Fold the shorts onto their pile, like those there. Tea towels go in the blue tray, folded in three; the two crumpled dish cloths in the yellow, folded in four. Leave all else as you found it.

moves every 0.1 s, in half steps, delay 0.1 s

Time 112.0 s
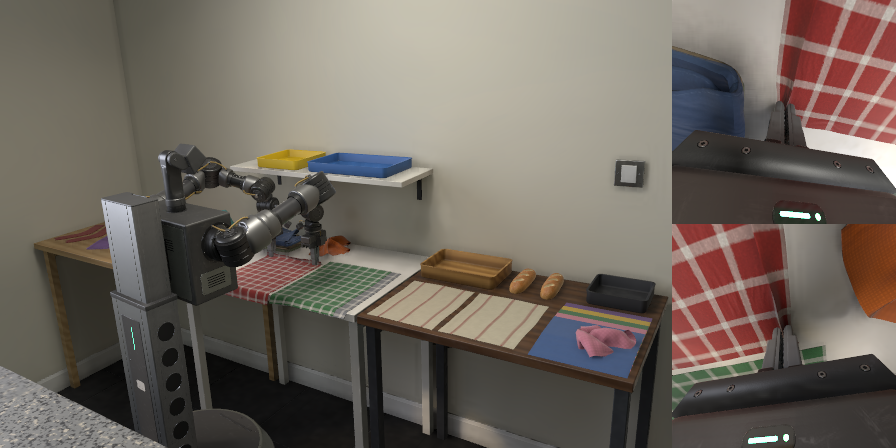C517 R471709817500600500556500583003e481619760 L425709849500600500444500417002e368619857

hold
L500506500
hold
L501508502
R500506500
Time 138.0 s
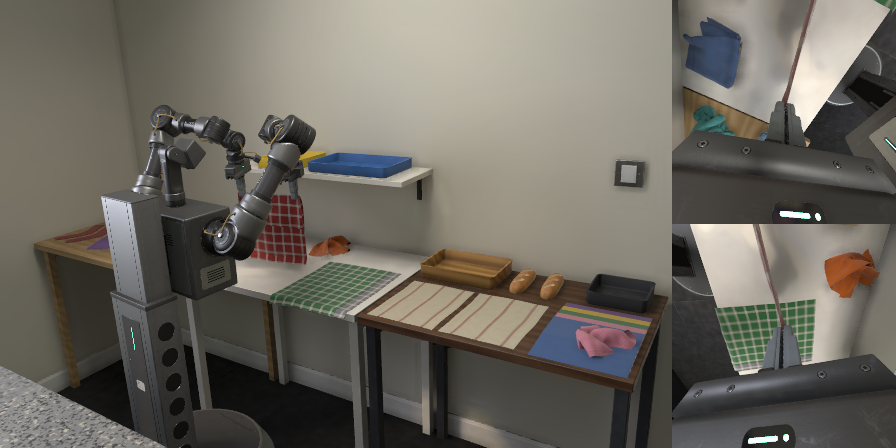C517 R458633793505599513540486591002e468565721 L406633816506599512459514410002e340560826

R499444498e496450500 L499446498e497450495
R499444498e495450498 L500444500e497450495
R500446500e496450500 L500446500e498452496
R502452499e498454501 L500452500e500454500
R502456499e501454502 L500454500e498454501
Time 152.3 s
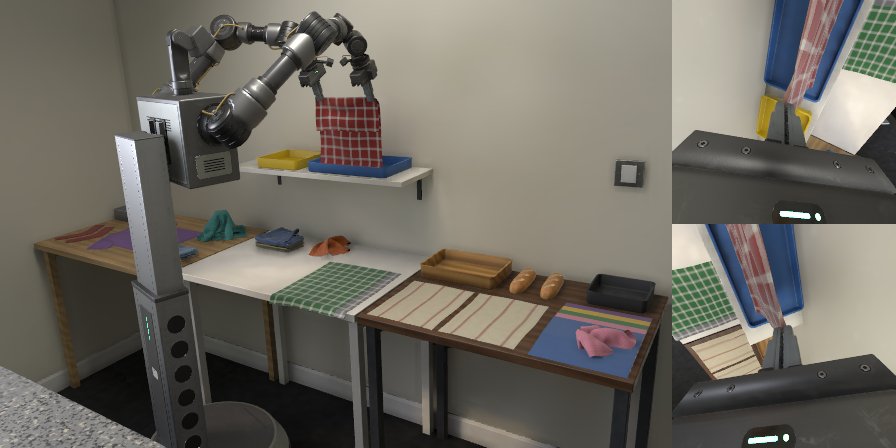C517 R532551806523591534551458575002e488492725 L486551838524591534449542425002e406485819

R499512503 L498510501
L499504498
hold
L500500500
hold
hold
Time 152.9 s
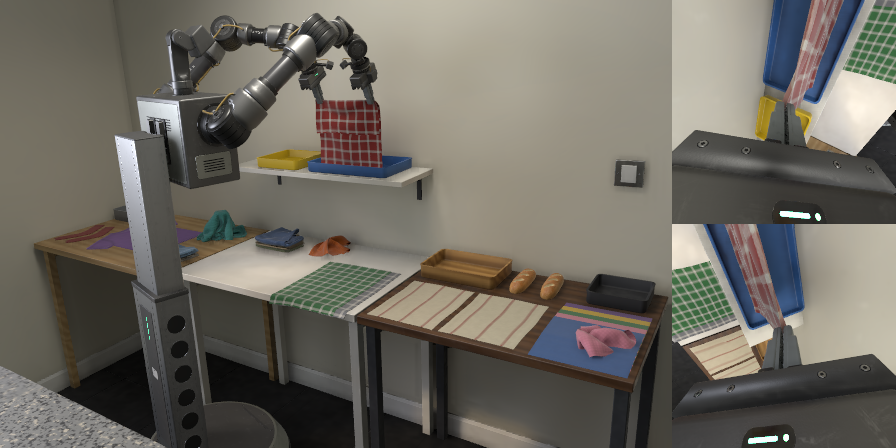C517 R532553806524591535551458575002e490493724 L486553838524591534449542425002e406486821

hold
R501504502 L501504502502500499500
R504510503501500497500 L504510503
R504514504 L504514504504500500500
R504516504503500496500 L505516506
R507516505504502498500 L506516508504500498500
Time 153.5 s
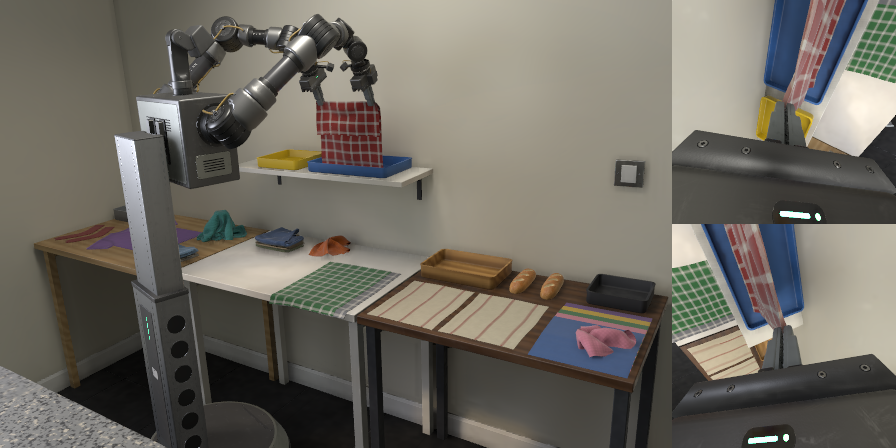C517 R533555807525590535551457575002e490494724 L486555839524590536449543426002e407486821

R508516507504502498500 L507516510503500496500
R508516512504500498500 L508514512503500496500
R507516514 L509514513504500498500
R508514516504500498500 L509516513504500498500
R512514514504500496500 L509516513504500498500e510516515
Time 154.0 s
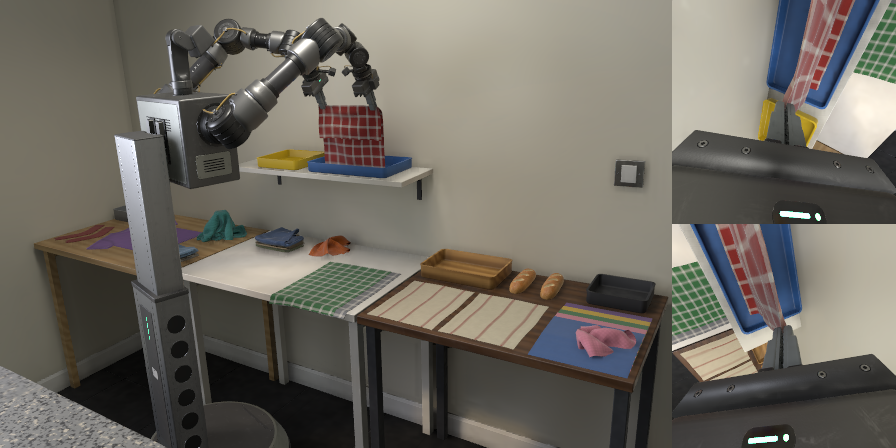C517 R535559809526589537550454573002e492496724 L489559841526589538450546427002e408489822

R512516514504500496500 L510516515505500497500
R512516514505500497500 L510514515
R510514515504500498500 L512516514505500497500
R509514513504500498500 L510514515
R509516513503500496500 L509516513503500496500
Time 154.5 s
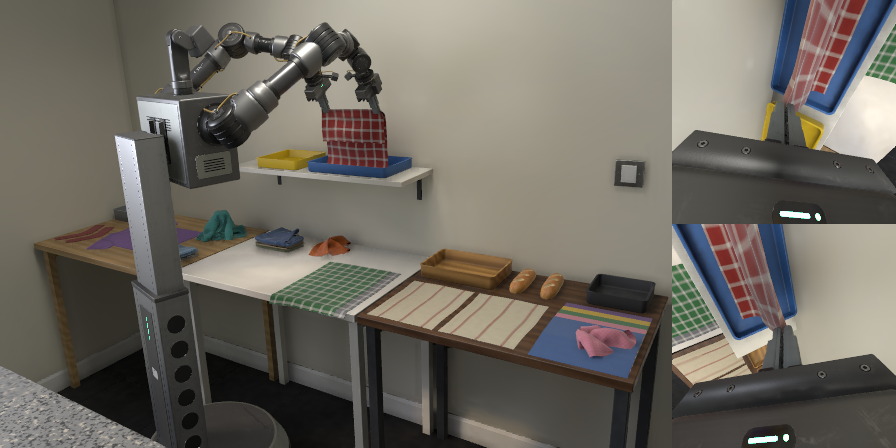C517 R538562813528587540549451572002e494500726 L491563845527587541451550429002e411492825

R509516513504500496500 L509514513503500496500
R509516513505500497500 L509516513504502496500
R509516513505500497500 L509516513
R509516513 L509516513504500498500e510520515
R509514513503500496500 L509516513504500498500e512522514
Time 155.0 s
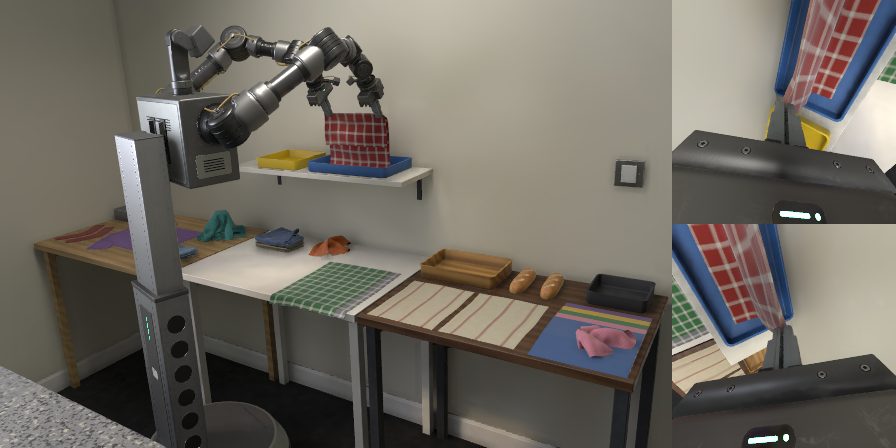C517 R540567816530585543548447570002e496503727 L494567848530585543451553430002e412495827

R509516513503500496500e502508508 L509516513505500497500e510520511
R509516513505500497500e503508505 L509516513504500496500
R509516513505500497500e504510504 L509514513504500496500
R510514511505500497500 L509514513
R510514511 L509516513504500498500
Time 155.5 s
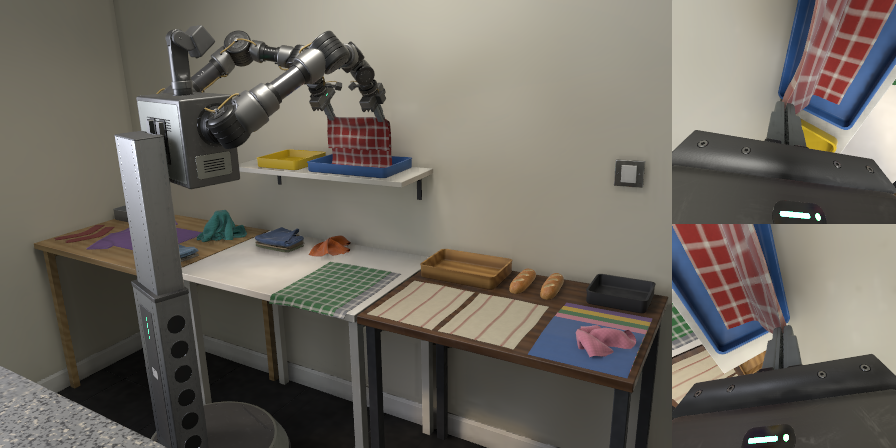C517 R542571820532583546547444568002e497506729 L496570852532583546453556432002e415499830

R511514512504500498500 L509518513504500498500
R509516513504500498500 L509516513505500497500
R509516513504500496500 L509514513
R509514513 L508514512503500496500
R509516513504500498500 L509514513503500496500
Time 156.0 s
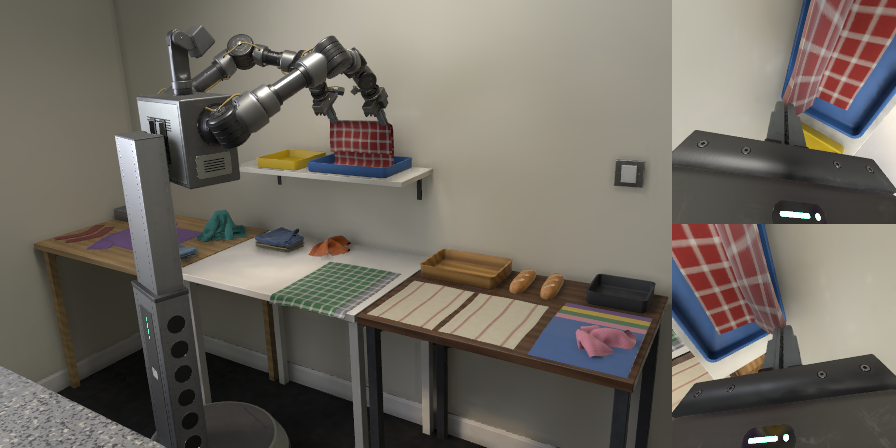C517 R545575823534581548546441567002e498509731 L498575855533581548454559434002e417502831

R509516513504500498500 L509514513505500497500e510522511
R510514515504500496500 L510514515505500497500
R511514517504500496500 L510516515
R511514517 L511514517504500498500
R510514515504500498500 L510516515504500498500
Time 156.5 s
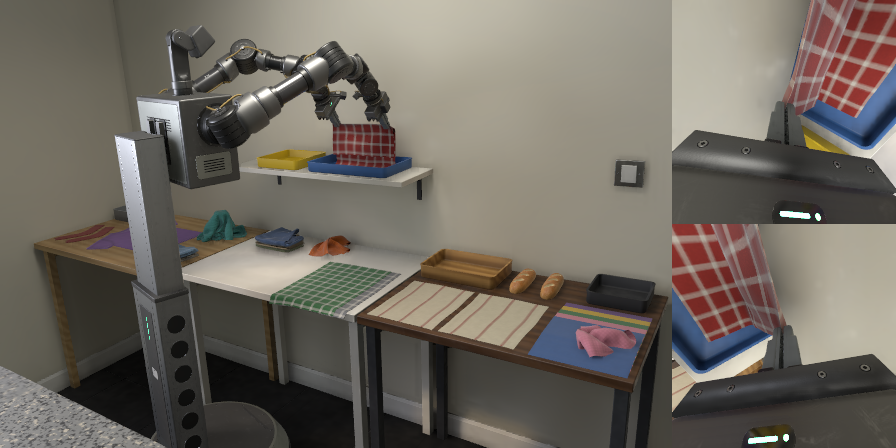C517 R547578827535579551544438565002e499513733 L501578859535579551455562435002e418507833

R508514512504500498500 L511514512504500496500
R510516511505500497500 L508514512
R507514510 L507514510e507520510
R506514508 L507516510502500499500e508524512
R505516509 L505516509e508522512
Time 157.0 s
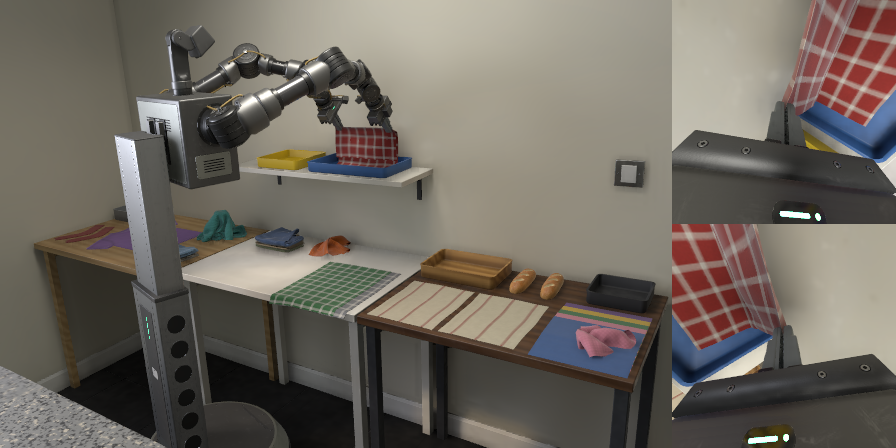C517 R550582829537577553543436563002e500517736 L503582862536577553456564437002e420511834

R504518507 L504518507
R503520505 L502520504
R502520504 L501520502
R503522501 L501520502e506520508
R503518501 L501518502e505522511
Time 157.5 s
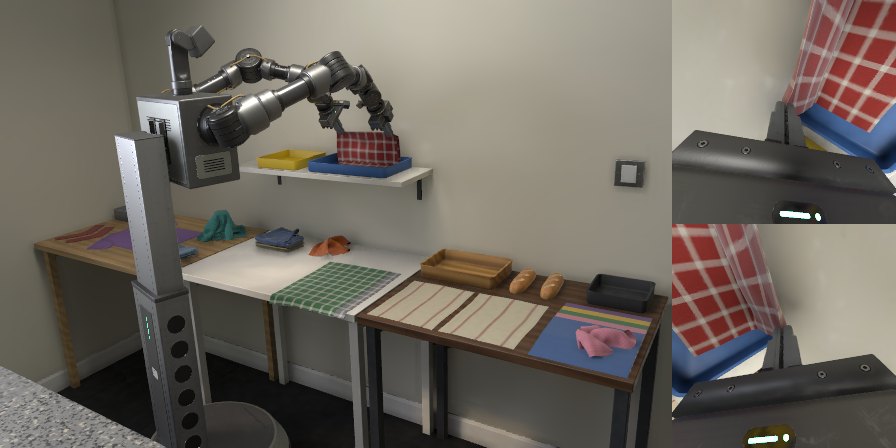C517 R551587831537577553543436563002e501521738 L504587863536577553456564437002e422515836

R501514502 L501514502e505520511
L501508502
hold
hold
hold
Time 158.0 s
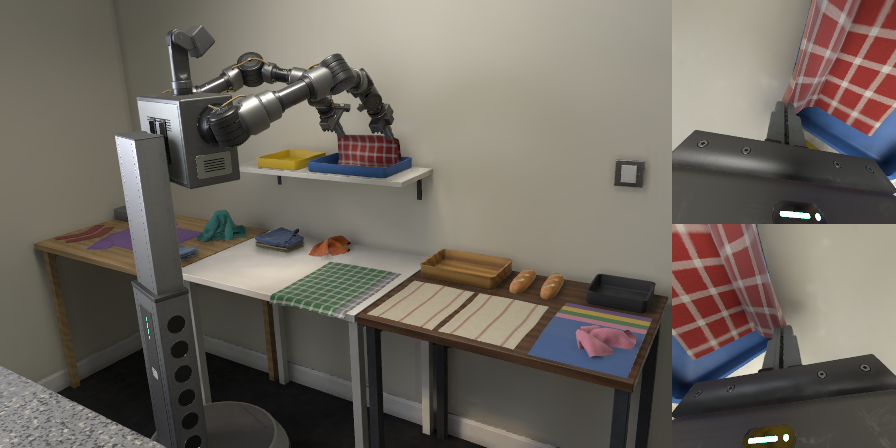C517 R551589831537577553543436563002e501522738 L505589864536577553456564437002e422519838

hold
R500500500
hold
hold
hold
hold
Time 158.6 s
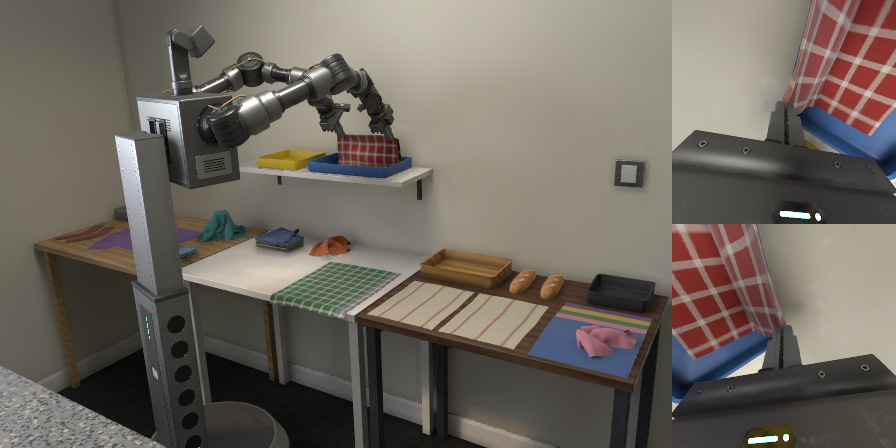C517 R551589831537577553543436563002e501522738 L504589863536577553456564437002e422519838

hold
R499502498 L497502499
R496506497 L496506496
R495510494 L495510494
R492512493 L494512492
R494512492 L493514490
R494512492 L493512490
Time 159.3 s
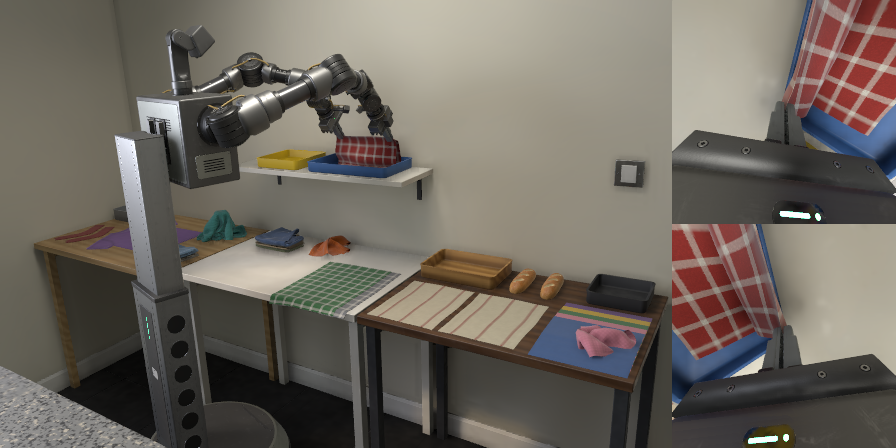C517 R550591830537577553543436563002e502523737 L504591862536577553456564437002e422519838

R494512492502500499500 L494512492500498500500
R493512490 L494512492
R493512490 L493514490
R493512490 L492512488
R493512490 L492512488
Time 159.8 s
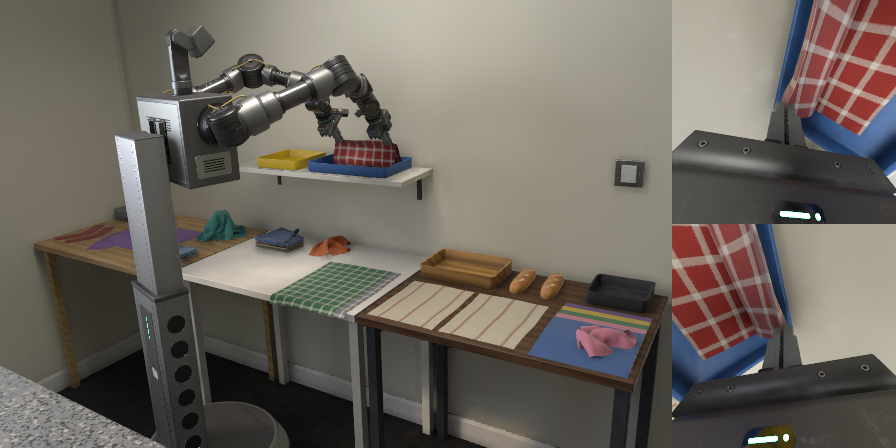C517 R548594828537576553543435563002e504524734 L502594860536577553457564437002e423520839

R492512488 L492512488
R490512489 L492512488
R490512489 L492512488
R492512488 L492512488
R492512488e511512486 L490512489
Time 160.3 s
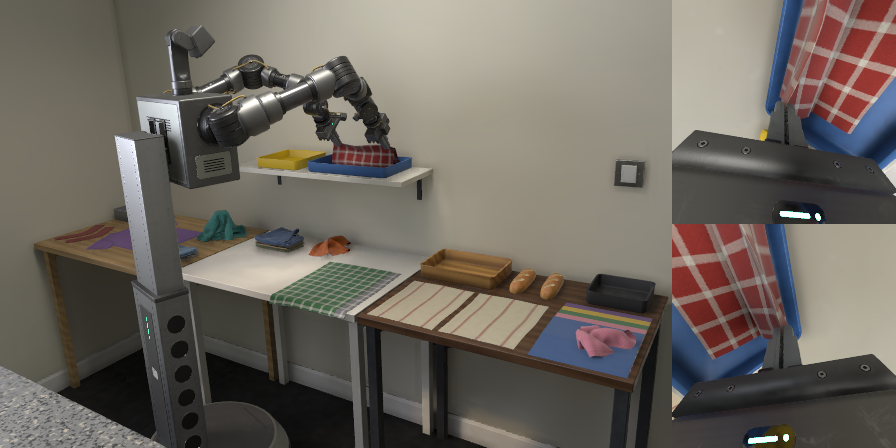C517 R546597826537576553543435563002e505524732 L500597857536577553457564437002e423521839

R492512488e511514486 L490512489
R492512488 L492512488
R492512488 L492514488
R492514488 L492514488
R489514488 L490514489
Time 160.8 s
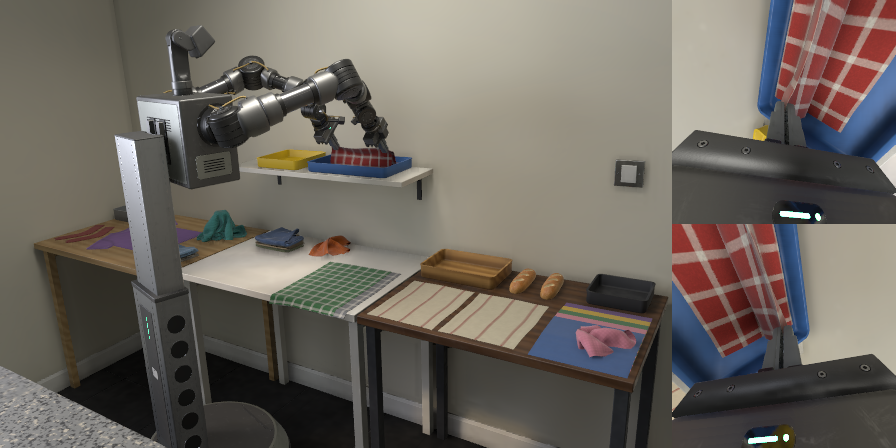C517 R545600823537576553543435563002e507526728 L498600855536577553457564437002e423522839

R489514488 L491514487
R490512489 L491514487
R492514488 L491514487
R492514488 L490512489
R491514487 L490512489
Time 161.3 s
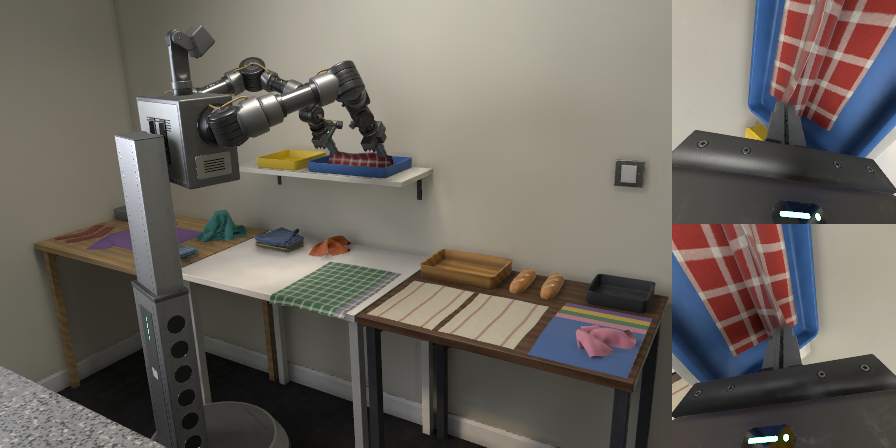C517 R542604820537576553543435563002e508528726 L496604852536577553457564437002e423523839

R489514488 L490514489
R489514488 L489514488
R492514488 L491514487
R492514488 L492514488
R491514487 L492516488
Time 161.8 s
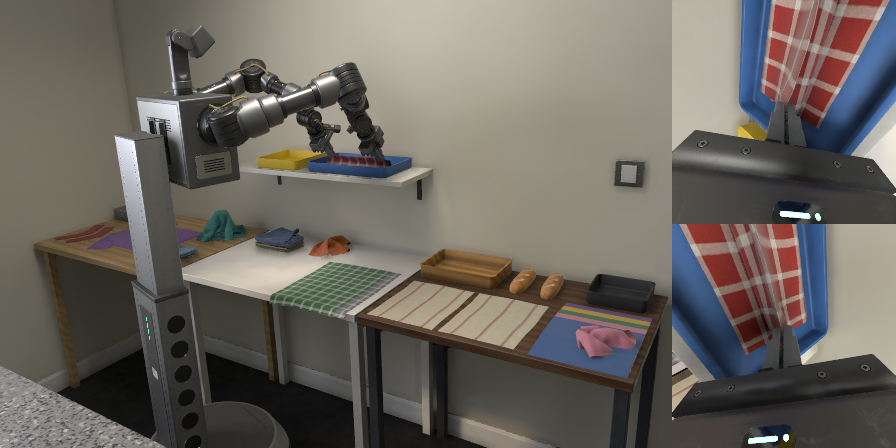C517 R540607817537576553543435563002e510529723 L494607849536577553457564437002e424525839

R489516488 L489516488e502500495
R489516488498500501500 L488514486
R489516488 L490514485
R490514485498500501500 L491514487498500501500
R491514487 L492514488
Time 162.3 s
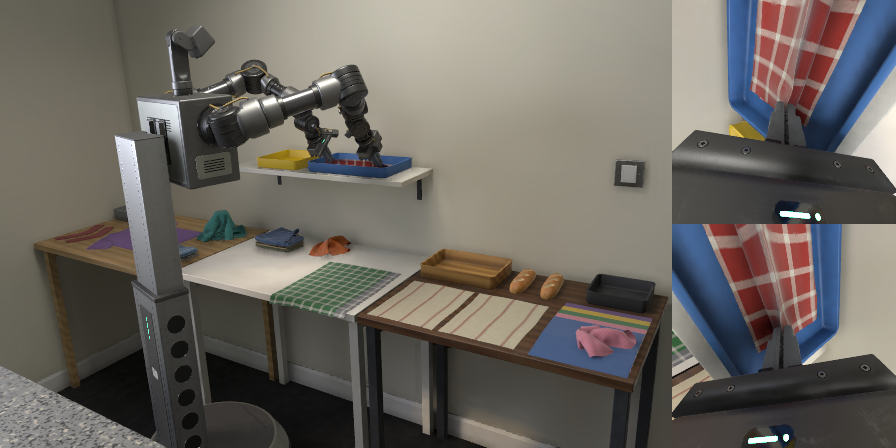C517 R538611814537577553543436563002e511530721 L492611846536577553457564437002e425526838

R493510490 L493510490498500501500
R495508494498500501500 L494510492
hold
R497502499
hold
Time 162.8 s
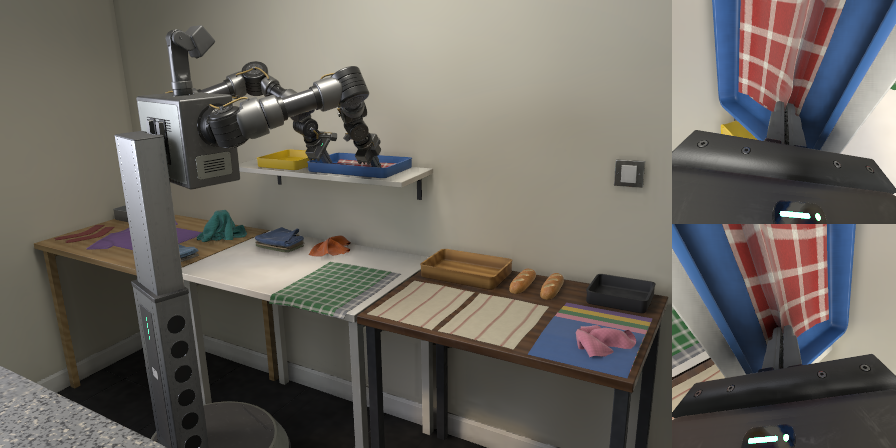C517 R537614811536578552544437564002e511531720 L490614843536577552456563436002e425527838

hold
hold
R500498500500500500510 L500498500500500500510
R500498500500500500506 L499498498500500500506
R500498500502500499508 L497498499500500500506
R497498499
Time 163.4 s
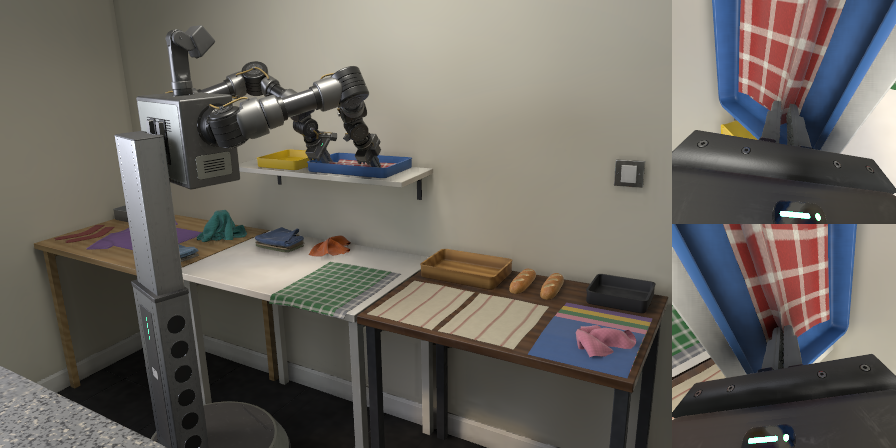C517 R536614811536578552544437564007e511531720 L490614843535578552456563436012e425527838

R497498499500500500508
R497498499 L499498498500500500505
R499496498501500502504 L498498496500502500509
R496496497 L498498496
R496496497 L496496497
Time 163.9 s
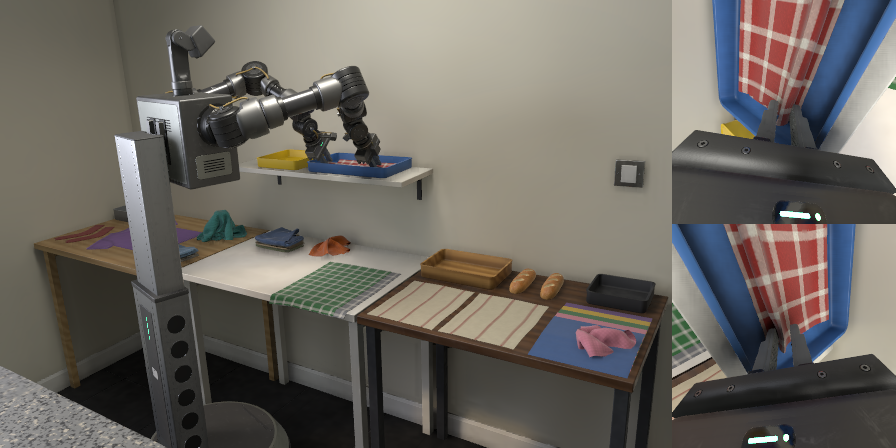C517 R536613811536577552544437564019e511531719 L490613843536578552456563436018e425527838

R496496496e496486502 L496494496498500501500
R496492493498500501500e497486499 L495492494
R494488492 L495490494
R493488490498500501500 L493488490
R492486488 L492484488498500501500
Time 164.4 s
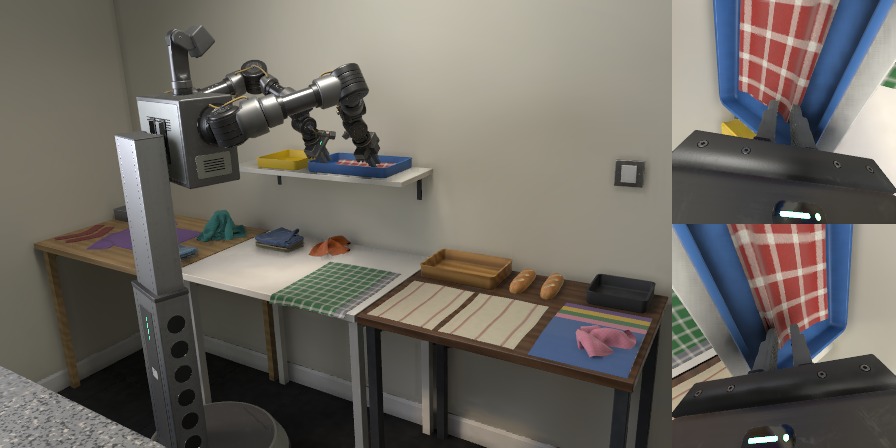C517 R535612810535578552544437564019e511529718 L489612842536578551455562436018e425525838

R491484487498500501500 L491484487
R491482487 L488482486496500502500e495476491
R489480488496500502500 L488482486e495472487
R488480486 L488478486498500501500e495468485
R488478486496500502512 L488480486496500502512e494472488
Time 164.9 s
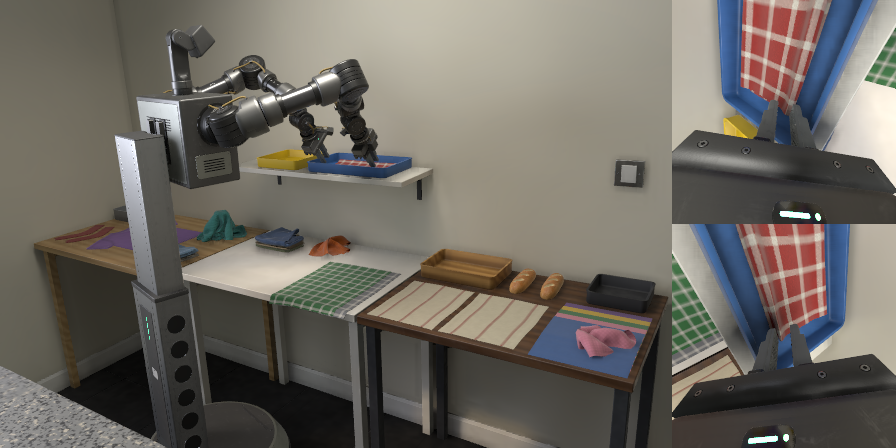C517 R533608807535579551545439565019e511526716 L487608839535579550455561435018e424521837

R487478484 L488476486
R487474484497500504500 L487476484497500504500
R488472481496500504500 L487472482496500504500
R486472480495500503500 L487470482496500504500e487462487
R486470480495500503500 L486468480493500504500e485456483
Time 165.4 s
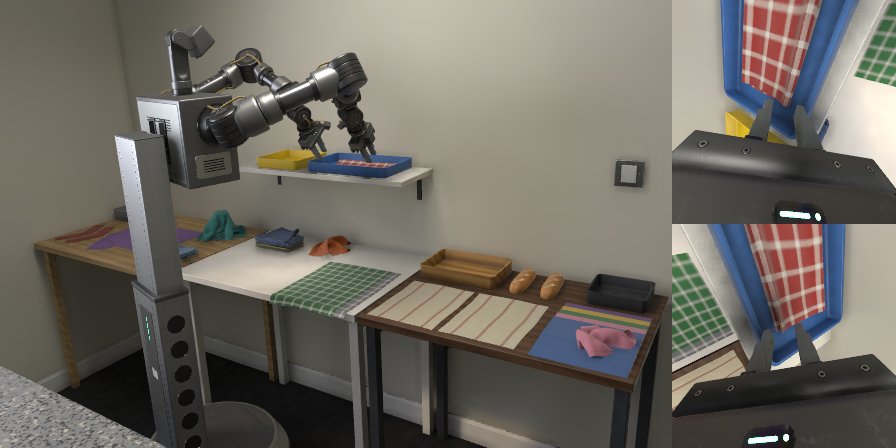C517 R530602803533581549546441566031e510521712 L484602835533581548454558433030e422514835

R483468480493500504500 L485468479493500504500
R484466477494500505500 L482466478493498504500
R482466478492500506506 L482466478494500505506e484468490
R480466474490500507500 L480464474492500506500e480458483
R478462471490500507508 L478464471490500507513e478456482
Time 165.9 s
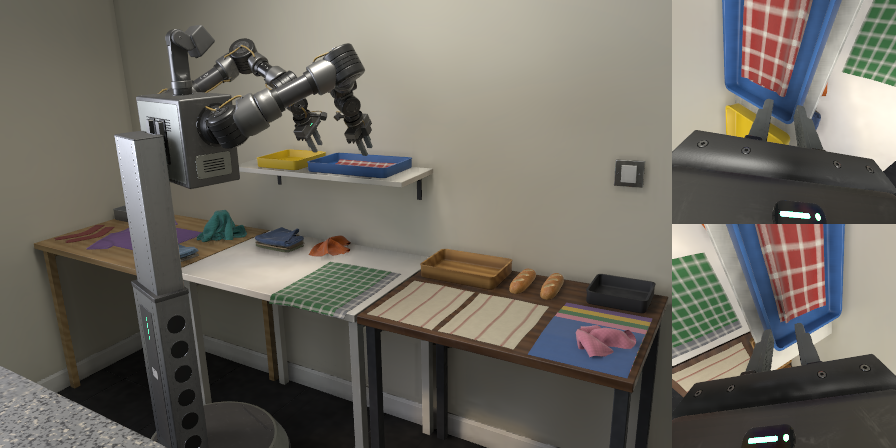C517 R526594798530584544548446569036e508514709 L480594830530585544452553430030e418505832

R477462467488500508500 L475464468488500508500e478464491
R477464469488500508506 L477466469488500508507
R480472474489500505500 L481470476490500507500
R487482484493500504500 L487480484494500505500
hold
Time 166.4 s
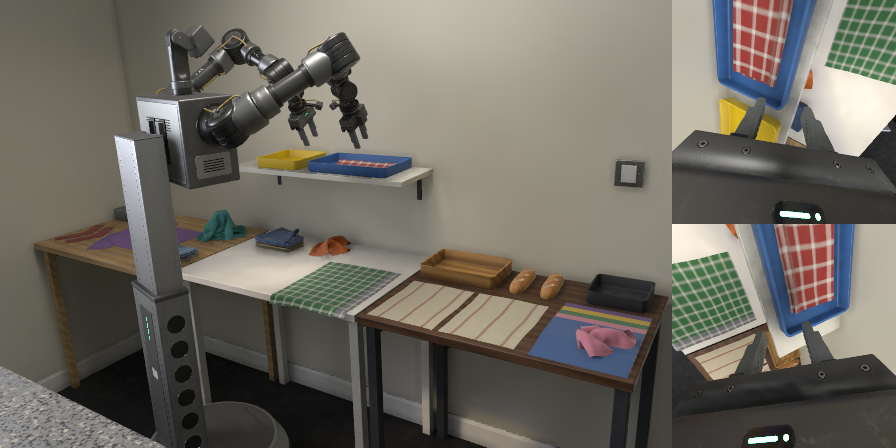C517 R521586790525590537551456574050e504507706 L475586822525590536449544426050e413497830

L499498498498500501500
hold
R500500500
R496500497498500501508 L498500496500500500507
R491502478495500503500e496492488 L491504482496500502500
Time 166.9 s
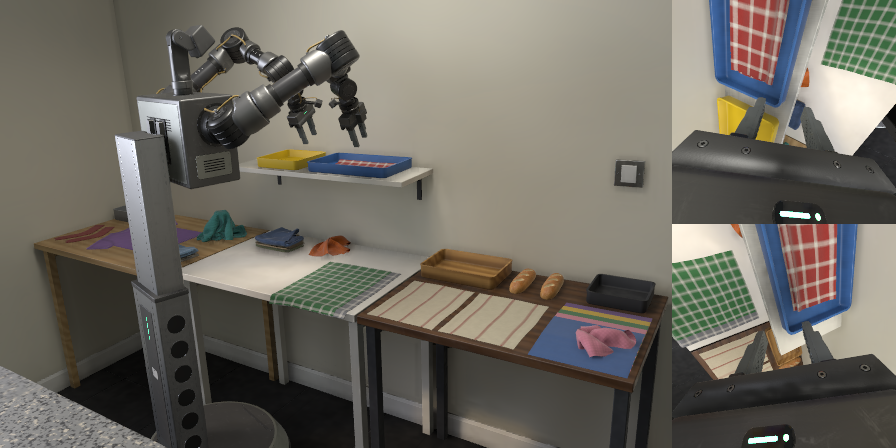C517 R521585790524590535551457574050e504506706 L474585822524591535448542425050e412496830

R485508456492498506515e496490475 L482508464492500506515
R478512430487498509500 L472514445487498509500
R472514413483498511508 L465516430483498511507
R472518404481500512500 L462518421481498512500
R473520406480500514508 L462520421482498513507
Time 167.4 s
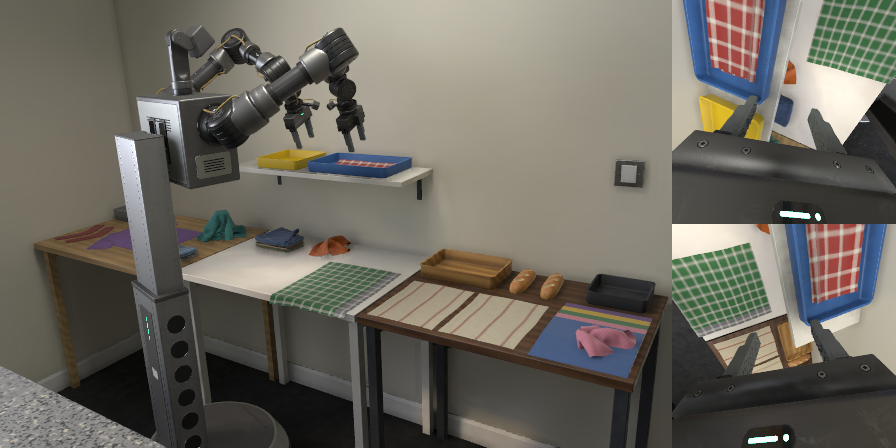C517 R517587778519594528553466578073e503504699 L469587812519594527447533422072e413497830

R478524417480498514500 L466524428482498513500e513512491
R485526431483498511505 L471528438483500511505
R496536448487498509500 L480536452487500509500
R503546461488500508505 L484548459488500508505
R507562465488500508500 L489562465488500508500
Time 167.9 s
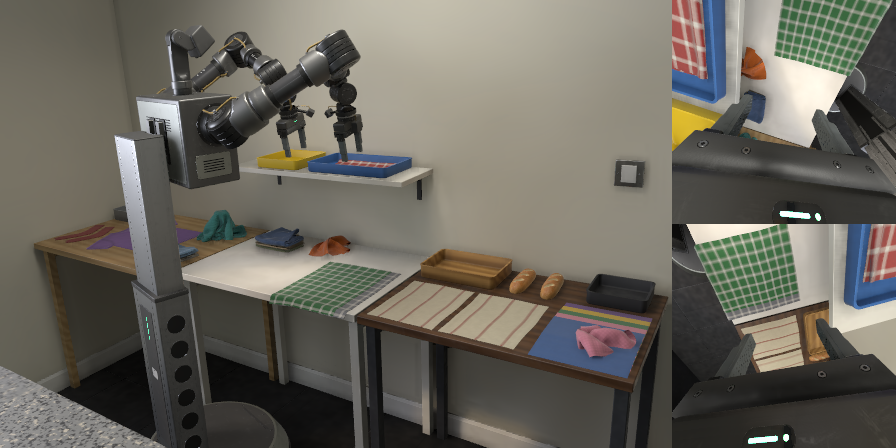C517 R512593759509599515554483582086e504506690 L461593795510598514446517418084e417501828

R509576469489500505505 L492574466488500506506
R510590470489500505500e531568504 L493588468489500505500
R508598471491500505505e533578503 L493598468492500506504
R509606473492500506500e529576508 L493606472492500506500
R510608475494500505505e525574510 L495610473493500504506
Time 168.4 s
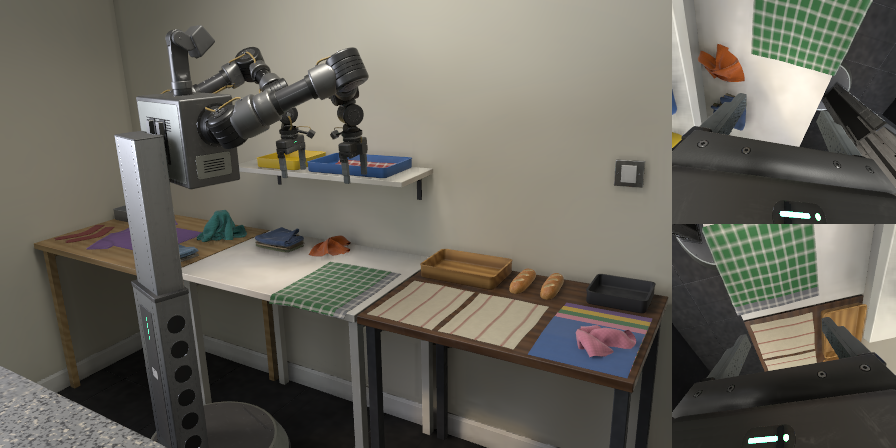C517 R514612751504600506555493583101e511520690 L459612787504600506445507417099e425516828

R509612478493500504500e522578513 L495612476493500504500
R507610483495500503505e520580508 L496610479495500503504
R506606486496500502500e515578508 L496606484496500502500
R508598489e512572505 L498598487
R506594490e509578504 L496594488e512592496
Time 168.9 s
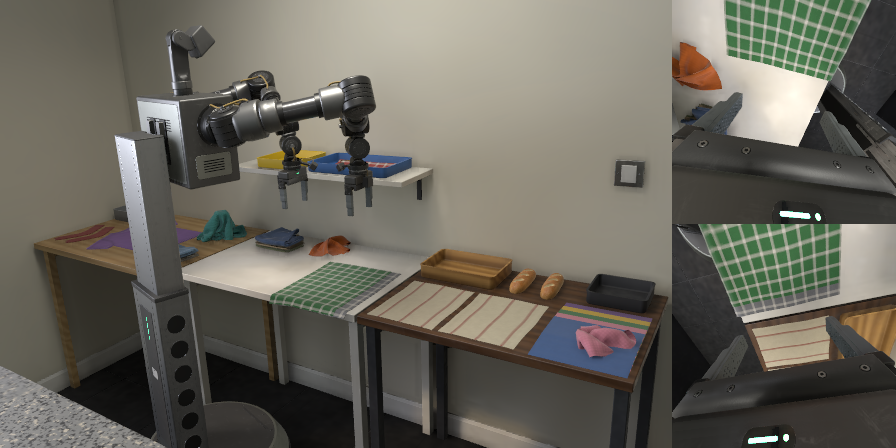C517 R516639746500600500555500584110e516539693 L458640781500600501445501417109e433537826

R507592492e504578504 L497592490e507606501
R506592495 L498594492e498616505
R507594496 L502594495e492618502
R505594497 L500596496e487614497
R505592497e496570513 L500594496500500500500e481606494
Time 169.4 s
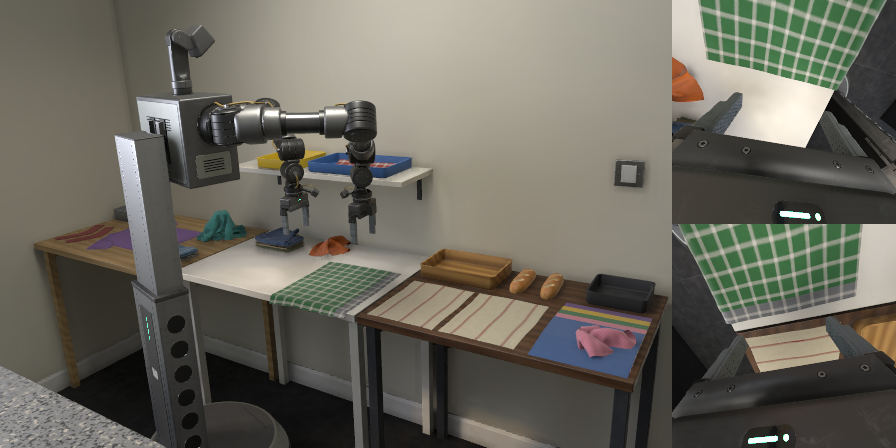C517 R518663744500600500555500584110e517556695 L458663779500600500445500417109e434563825

R504592496e491576509 L499592494e480596488
R504588496e489572510 L499586494e480580483
R504582496 L499582494e478576482
R504574498 L498574496e479566481
R502566499 L499568498
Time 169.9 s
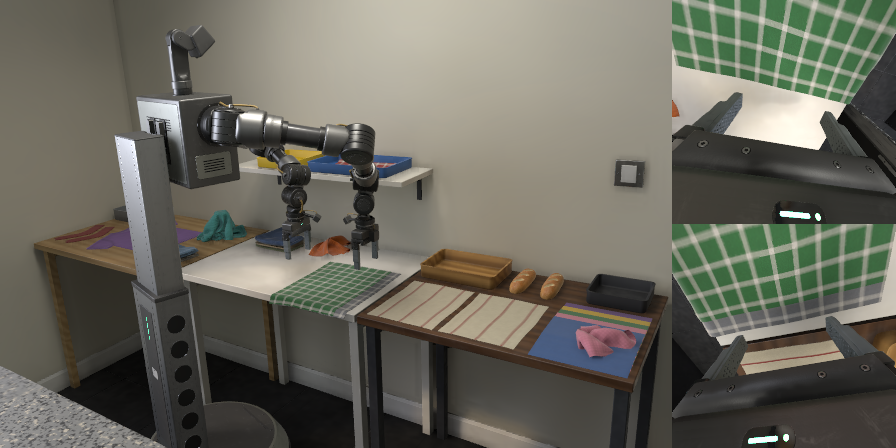C517 R519685743500600500555500584110e515573699 L458685777500600500445500417109e429586821

R500558500 L500558500
R500550500 L500550500e481544485
R499544498 L501544497
R500540500 L499540498
R500534500 L500534500
